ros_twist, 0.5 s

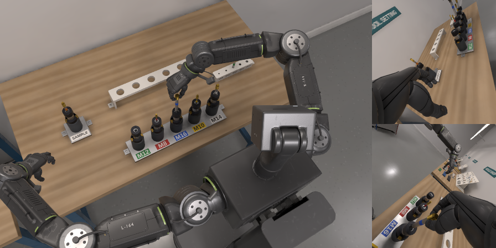R 463 49 267, 0 0 -100, 1 100 0, 4, tips 14 27 104, 14 50 105, 6 38 54, -8 36 48, -18 34 43. L 444 564 202, 0 0 -100, -70 71 0, 51, tips 13 -8 105, 20 -71 105, 5 -71 106, -8 -34 56, -18 -33 50. Base. Camera -79 367 1284, 38 -26 -89, -48 -87 5

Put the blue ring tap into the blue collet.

right_twist: {linear: {x: -0.002, y: -0.007, z: -0.026}, angular: {x: 0.00, y: 0.00, z: 0.00}}
right_gripper: {position: 0.000}
right_thumb: {thumb_x: -0.002, thumb_y: 0.002, thumb_z: -0.002}
right_index: {index_x: 0.000, index_y: 0.000, index_z: 0.000}
right_middle: {middle_x: 0.000, middle_y: 0.000, middle_z: 0.000}
right_ring: {ring_x: 0.000, ring_y: 0.000, ring_z: 0.000}
right_little: {little_x: -0.001, little_y: 0.002, little_z: -0.002}
left_twist: {linear: {x: 0.000, y: 0.000, z: 0.000}, angular: {x: 0.00, y: 0.00, z: 0.00}}
left_gripper: {position: 0.051}
left_thumb: {thumb_x: 0.000, thumb_y: 0.000, thumb_z: 0.000}
left_index: {index_x: 0.000, index_y: 0.000, index_z: 0.000}
left_middle: {middle_x: 0.000, middle_y: 0.000, middle_z: 0.000}
left_ring: {ring_x: 0.000, ring_y: 0.000, ring_z: 0.000}
left_little: {little_x: 0.000, little_y: 0.000, little_z: 0.000}
cmd_vel: {linear: {x: 0.000, y: 0.000}, angular: {z: 0.000}}
